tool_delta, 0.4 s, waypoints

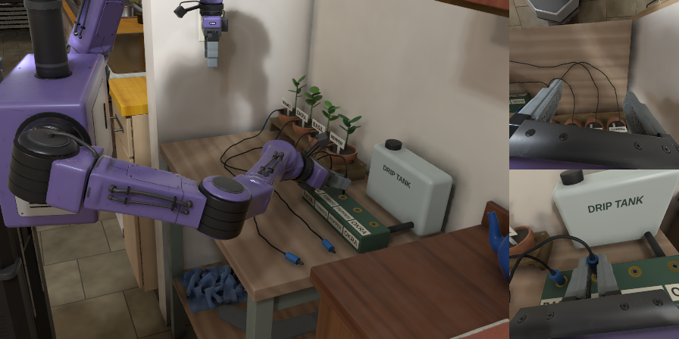R 244 602 1138, 82 44 37, 41 -1 -91, 15. L -110 382 1454, 0 100 0, -16 0 99, 94. Base. Camera 696, 2 45 89, 100 -4 0

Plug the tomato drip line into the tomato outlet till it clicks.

R498498502500501501485 L501501500 B500500499
